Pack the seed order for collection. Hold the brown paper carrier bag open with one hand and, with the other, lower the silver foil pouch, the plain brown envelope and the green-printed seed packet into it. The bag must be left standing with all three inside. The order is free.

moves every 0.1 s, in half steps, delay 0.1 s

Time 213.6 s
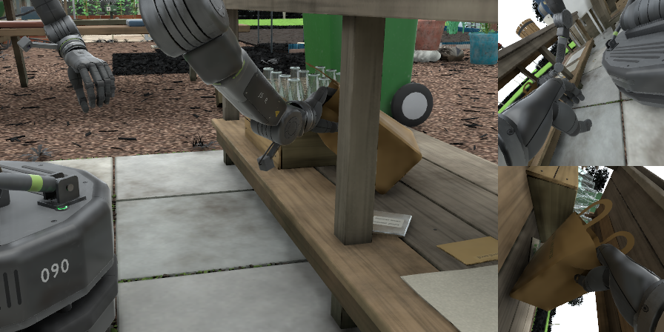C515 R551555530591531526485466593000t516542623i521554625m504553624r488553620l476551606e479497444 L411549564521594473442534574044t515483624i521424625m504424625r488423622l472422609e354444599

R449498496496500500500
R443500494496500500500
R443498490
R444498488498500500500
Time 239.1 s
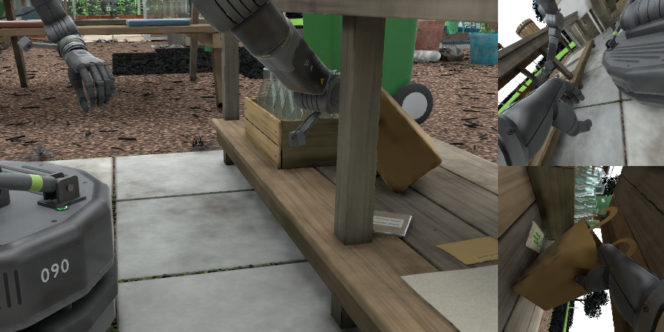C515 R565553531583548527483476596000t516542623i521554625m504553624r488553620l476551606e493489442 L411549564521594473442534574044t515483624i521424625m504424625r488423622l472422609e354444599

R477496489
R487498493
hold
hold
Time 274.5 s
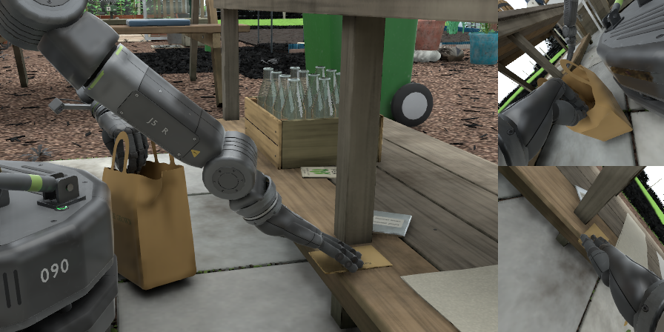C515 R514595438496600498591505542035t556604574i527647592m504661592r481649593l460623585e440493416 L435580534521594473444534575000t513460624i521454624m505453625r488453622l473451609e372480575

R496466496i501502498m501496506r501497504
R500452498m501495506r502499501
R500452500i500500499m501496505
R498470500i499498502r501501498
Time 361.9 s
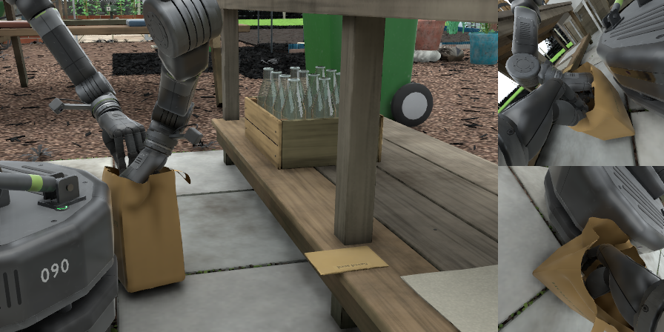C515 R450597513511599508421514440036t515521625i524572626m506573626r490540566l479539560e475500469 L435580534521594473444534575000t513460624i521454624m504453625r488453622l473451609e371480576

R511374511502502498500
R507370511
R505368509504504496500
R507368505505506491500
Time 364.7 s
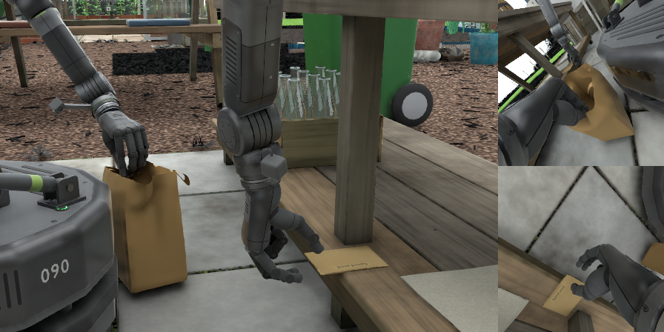C515 R521588440574565517437576485036t515521625i524572626m506573626r490540566l479539560e499464411 L435580534520594473443534575000t513460624i521454624m504453625r488453622l473451609e371480576

hold
hold
hold
hold
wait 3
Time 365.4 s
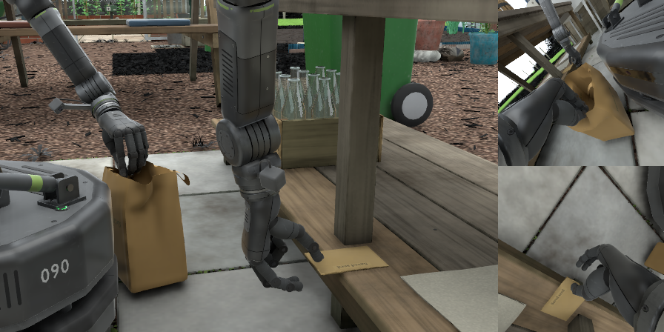C515 R521591440575564517437576486036t515521625i524572626m506573626r490540566l479539560e496468412 L435580534520594473443534575000t513460624i521454624m504453625r488453622l473451609e371480576

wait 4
R519498508t500502500i500498500m500498500
R534498514t500506500i500494500m500494500
R542498519i500494500
R534498514t500505500i500493500m500494500
R521496510t500505500i500493500m500494500
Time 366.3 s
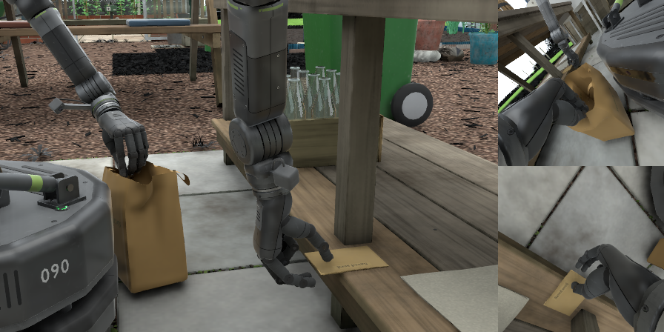C515 R526591442575564517437577485027t515526625i524568626m506568626r490540566l479539560e499468415 L435580534520594473443534575000t513460624i521454624m504453625r488453622l473451609e371480576

Rt500504500i500493500m500494500
Rt500504500i500493500m500494500
Rt500505500i500493500m500494500
Rt500505500i500493500m500494500
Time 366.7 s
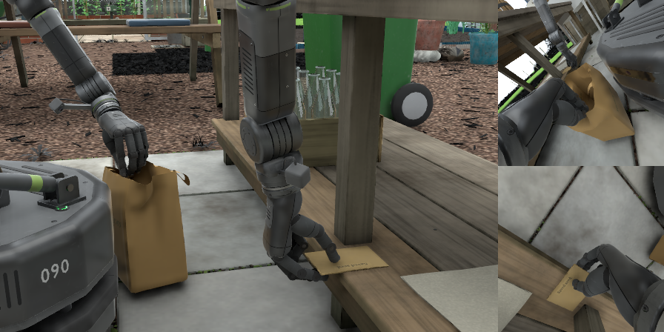C515 R529591443575564517437576486014t515531625i524559626m506561626r490540566l479539560e500468417 L435580534520594473444534575000t513460624i521454624m504453625r488453622l473451609e371480576

Rt500505500i500493500m500494500
Rt500500499i500498499m500494500
Rt500505498i499495498m500499499
Rt501511497i498494498m500499498r500501499l500500499
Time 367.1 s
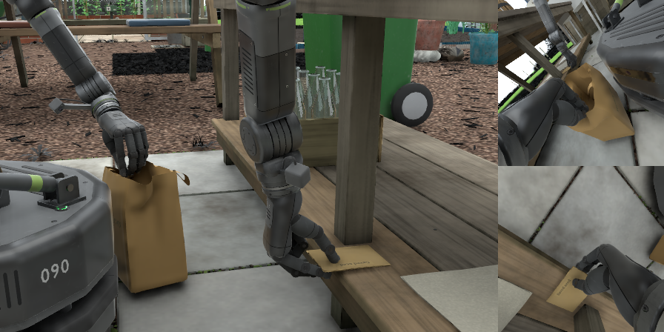C515 R529591443575564517437577486008t515532625i525555627m506553626r490540566l479539560e500468417 L435580534520594473444534575000t513460624i521454624m504453625r488453622l473451609e371480576

Rt501515496i498493498m500498497r500500497l501500497
Rt501515496i498492497m500497498
R498496500r500500497l501501497
R492478497r500500497l501501497
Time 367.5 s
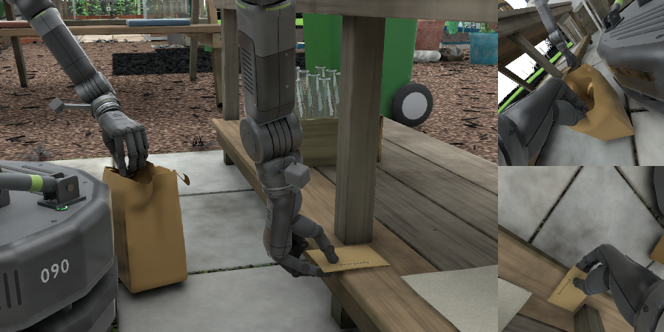C515 R529590443575564517437577486004t515534625i524554626m506552624r490540563l479539557e500468417 L435580534520594473443534575000t513460624i521454624m504453625r488453622l473451609e371480576

R483454494i498493498
R465430492498500504500r500500497l500500498
R445418492497498508500
R425410498497496512500m500496498r500501497l500500498
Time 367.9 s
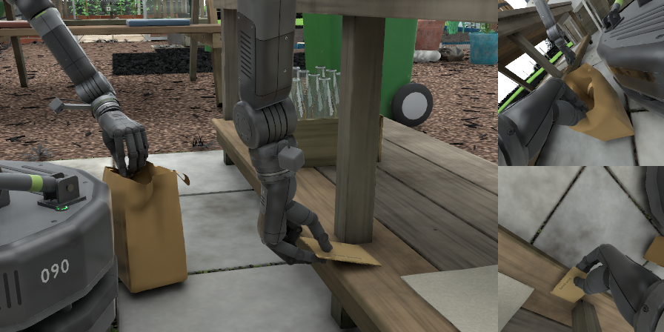C515 R525583442574565517437576486000t515537624i523551625m506552624r490540560l479540554e502461413 L435580534520594473443534575000t513460624i521454624m504453625r488453622l473451609e371480576

R415408510496494515500
R415410536494494517500
R420418561494492519500t502510497m499495499r500501498l500501499
R426426581494490521500
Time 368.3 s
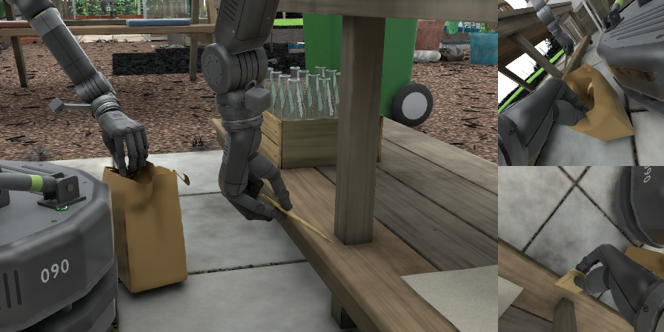C515 R510566445567572518430569481000t515537624i523551625m507552624r490541558l479540552e509446412 L435580534520594473443534575000t513460624i521454624m504453625r488453622l473451609e371480576

R429430586494490521500
R433432588494490519500r499502499l500501499
R432434592494488519500
R432442594492488519500
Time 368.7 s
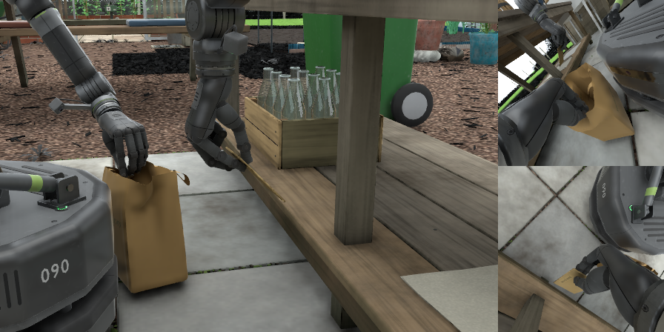C515 R495552461555582519423558474000t515537624i523551625m506551624r490542556l478541551e512444415 L435580534520594473443534575000t513460624i521454624m504453625r488453622l473451609e371480576

R432450598492488519500
R433462602492488519500
R431470606490486519500
R432476610490486519500
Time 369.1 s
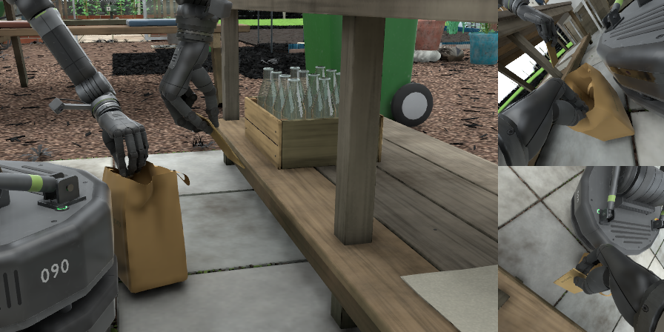C515 R481543481542589518418545464000t515537624i523551625m506551624r490543556l478542551e510458421 L435580534520594473444534575000t513460624i521454624m504453625r488453622l473451609e371480576

R434480608490486517500
R437482600490488517500
R438484591490488517500
R442490577490488517500i500497499m500496498
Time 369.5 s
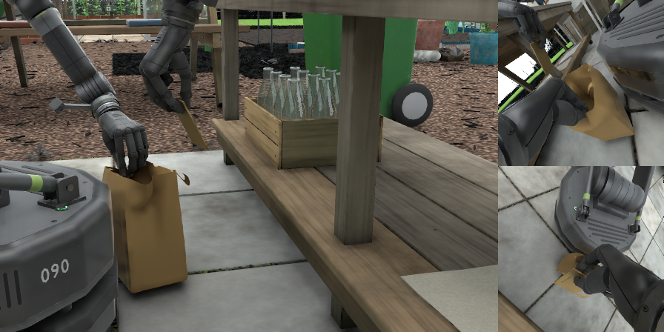C515 R468539502528595515417532453000t515537624i523551625m506551624r490543556l478542551e503479441 L435580534520594473443534575000t513460624i521454624m504453625r488453622l473451609e371480576

R442498561490488517500e461544581
R448510536492490515500
R455518513491494513500
R474516499495496509500
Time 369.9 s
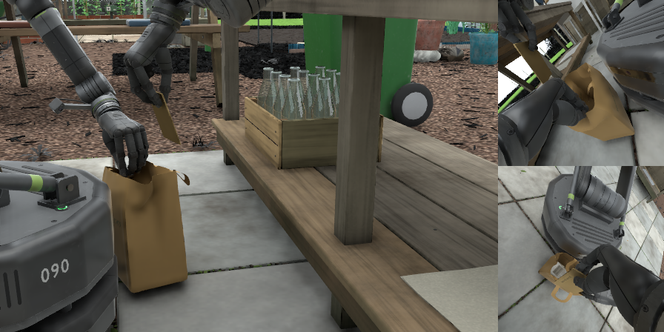C515 R456539515515598510419518445000t515537624i524551626m506551624r490543556l478542551e497488457 L435580534520594473444534575000t513460624i521454624m504453625r488453622l473451609e371480576

hold
hold
hold
hold
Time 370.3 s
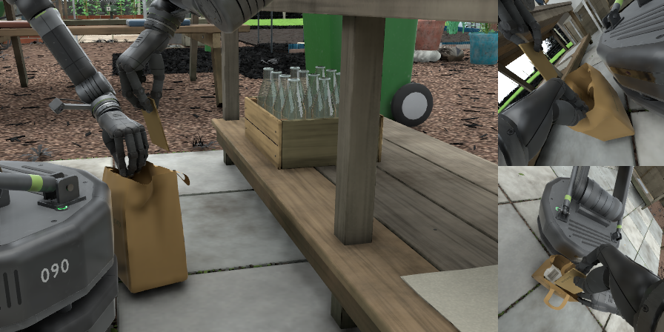C515 R453541515511599508419514443000t515537624i524551626m506551624r490543556l478542551e495490458 L435580534521594473444534575000t513460624i521454624m504453625r488453622l473451609e371480576

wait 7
Rt500511497m500496497
hold
hold
R496526496
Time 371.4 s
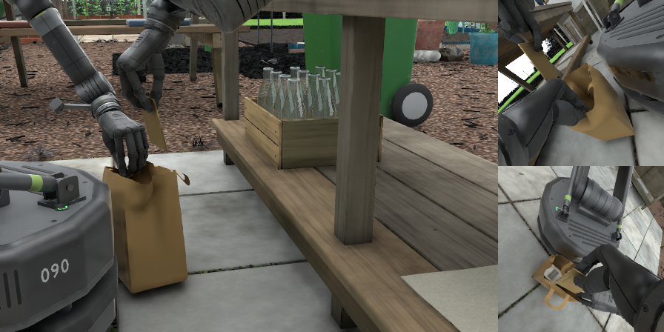C515 R453541515511599508419514443000t515537624i524551626m506551624r490543556l478542551e495490458 L435580534520594473444534575000t513460624i521454624m504453625r488453622l473451609e371480576

R491554493
R489582493
R493590495
R496598496
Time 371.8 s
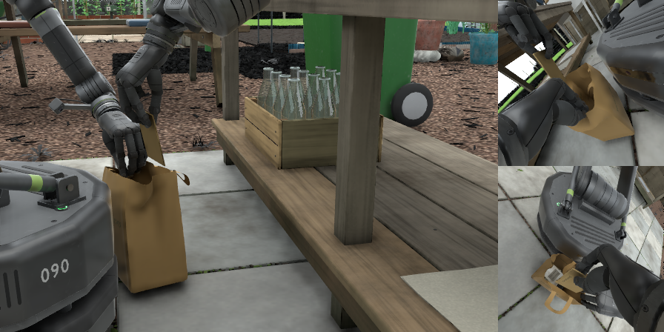C515 R452551514511599508419514443000t515537624i524551626m506551623r490543556l478542551e492491458 L435580534520594473444534575000t513460624i521454624m504453625r488453622l473451609e371480576

R498598498
R496598498
R496598496
R496598496500498500500
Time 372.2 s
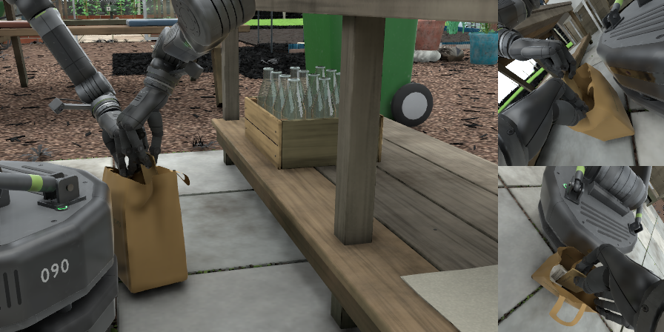C515 R451571514511599508419514443000t515537624i524551626m506551623r490543556l478542551e487495459 L435580534520594473444534575000t513460624i521454624m504453625r488453622l473451609e371480576

R495596494500496500500
R493588495
R493580495502496500500t501512496i498493497m499497499
R494568497
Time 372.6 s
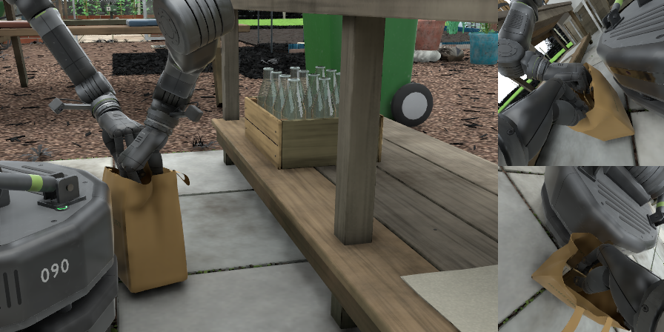C515 R450591513511599508420513442000t515537624i524551626m506551623r490543556l478542551e479499465 L435580534520594473443534575000t513460624i521454624m504453625r488453622l473451609e371480576

R496558498
R498544498
R500532498
R500516500
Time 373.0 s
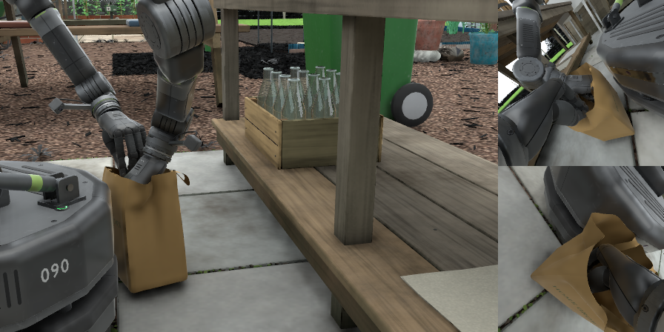C515 R449603512511599508421514441000t515537624i524550625m506552624r490543556l478542551e472501471 L435580534520594473444534575000t513460624i521454624m504453625r488453622l473451609e371480576

hold
hold
hold
hold
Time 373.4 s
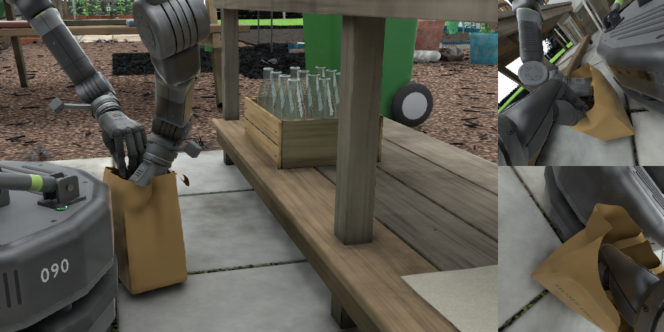C515 R449606512511599509421514441000t515537624i524550625m506552624r490543556l478542551e470501472 L435580534521594473444534575000t513460624i521454624m504453626r488453622l473451609e371480576

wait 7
Ri498494498
Rt501508497i499498499m500499499r500500501l500500501
Rt501496499i500510501m501510501r501497503l501499504
R500496500t500484500i501520501m501517501r501497506l501498507
Rt500480501i500520501m500521501r500499505l500498504
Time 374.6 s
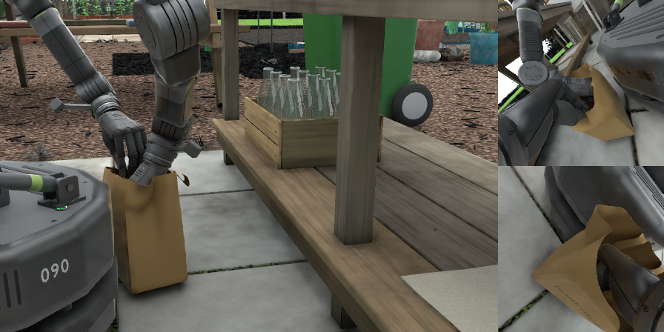C515 R449606512511599509421514441001t515537624i524552625m506554624r490542557l478541552e471501472 L435580534521594473444534575000t513460624i521454624m504453626r488453622l473451609e371480576

R500494498i499518499m500516500r500500504
R500492498r500500502l500500502
R502474500m500503500r500500502
R502452502i500501500r500500502
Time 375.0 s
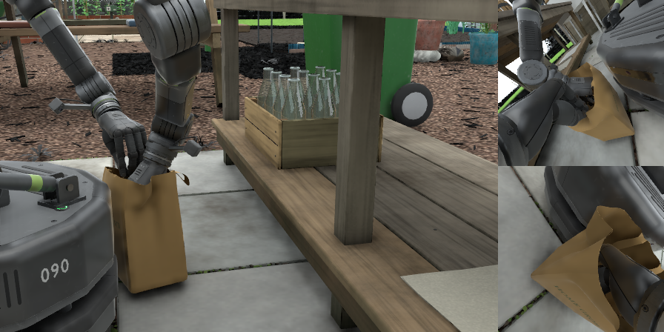C515 R449605512511599509421514441042t515518625i523575625m506576625r490540563l478540557e471501472 L435580534521594473444534575000t513460624i521454624m504453626r488453622l473451609e371480576

R505422506r500500502l501500501
R509400507r500500502
R511384511500502498500
R511378511500504498500l500499501
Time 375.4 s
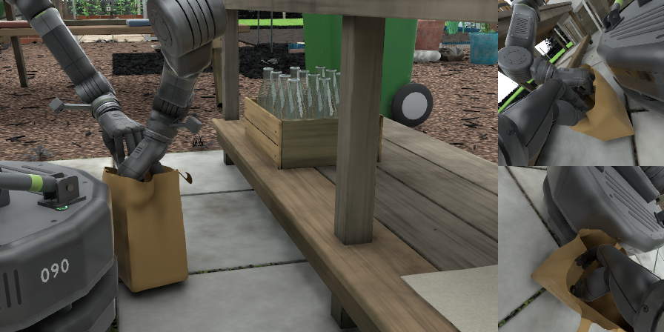C515 R450591513511599509421514441044t515517625i523576625m506576625r490540565l479540559e479499465 L435580534521594473444534575000t513460624i521454624m504453626r488453622l473451609e371480576

R509374509500512498500
R508376503500522500500
R508400495500540502500
R513424489498560504500
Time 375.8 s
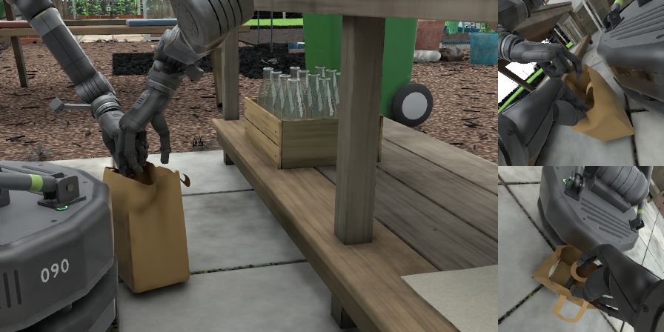C515 R452567515513599508417515447044t515517625i523576625m506576625r490540566l479539560e488494458 L435580534521594473444534575000t513460624i521454624m504453626r488453622l473451609e371480575

R514448484497572506500
R516458484497574508500
R516466484499572508500
R516474484501572508500
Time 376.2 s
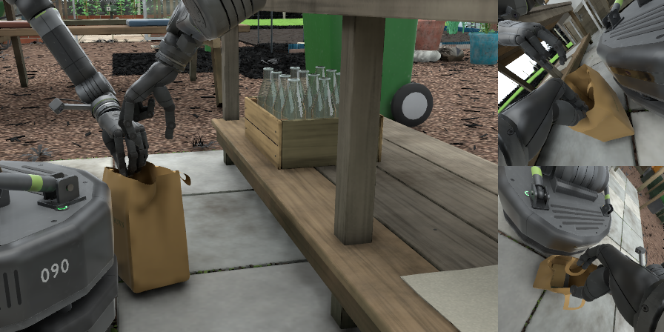C515 R455555512511599502401511488044t515517625i523576625m506576625r490540566l479539560e491490445 L435580534521594473444534575000t513460624i521454624m504453626r488453622l473451609e371480575

R514488484503572508500
R512502483503572508500
R510508485503568506500e468488427
R510512485503564506500e461492436
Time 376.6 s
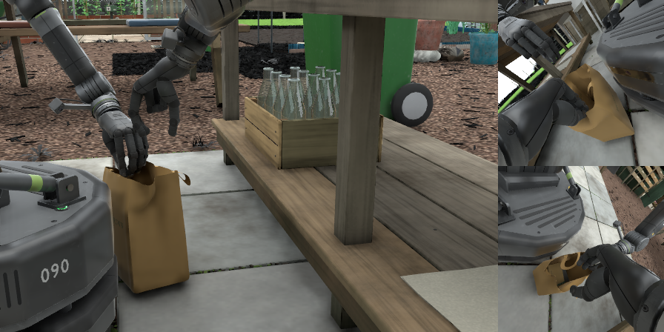C515 R458552508505600499408505538044t515517625i523576625m506576625r490540566l479539560e489486429 L435580534521594473443534575000t513460624i521454624m504453626r488453622l473451609e371480575

R507520489502556504500e456496449
R505532489502548504500e455502461
R501538494502538502500
R499536494502530502500
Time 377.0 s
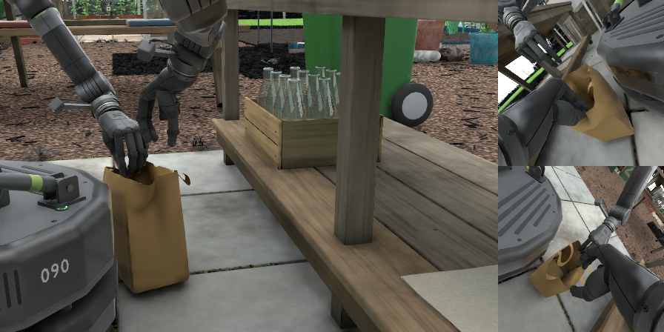C515 R459556506501600499429501571044t515517625i523576625m506576625r490540566l479539560e481485418 L435580534521594473444534575000t513460624i521454624m504453626r488453622l473451609e371480575

R500520498502516500500
hold
R500500500
hold
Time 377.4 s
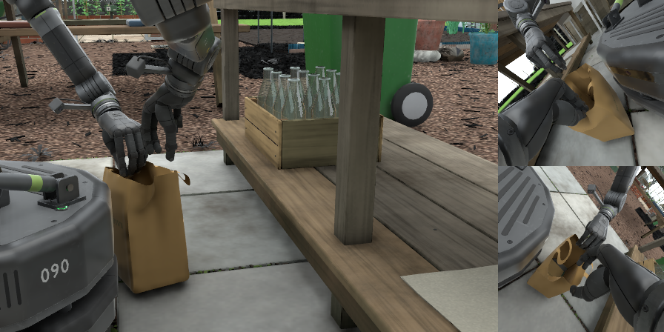C515 R459562505500600500440500580044t515517625i523576625m506576625r490540566l479539560e476486416 L435580534520594473443534575000t513460624i521454624m504453626r488453622l473451609e371480576

hold
hold
hold
hold
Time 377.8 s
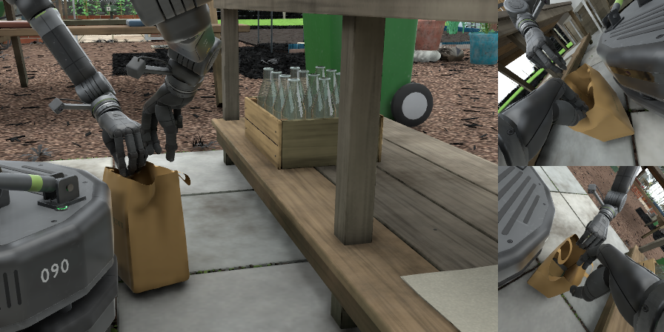C515 R459562505500600500440500580044t515517625i523576625m506576625r490540566l479539560e476486416 L435580534520594473443534575000t513460624i521454624m504453626r488453622l473451609e371480576

hold
hold
hold
hold
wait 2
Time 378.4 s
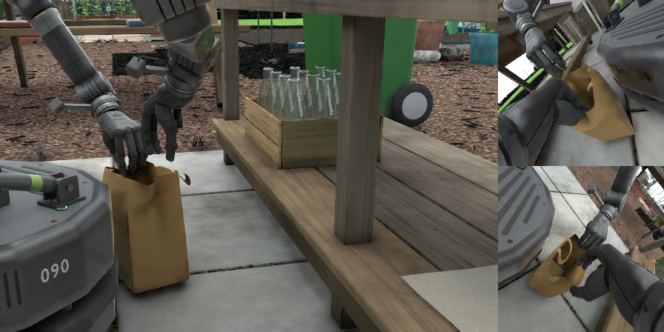C515 R459562505500600500440500580044t515517625i523576625m506576625r490540566l479539560e476486416 L435580534520594473443534575000t513460624i521454624m504453626r488453622l473451609e371480576

R503522492t500506499i500495500m500495500
R506546485
R506560485t500506500m500495500
R505560491t500504500i500496500m500495500
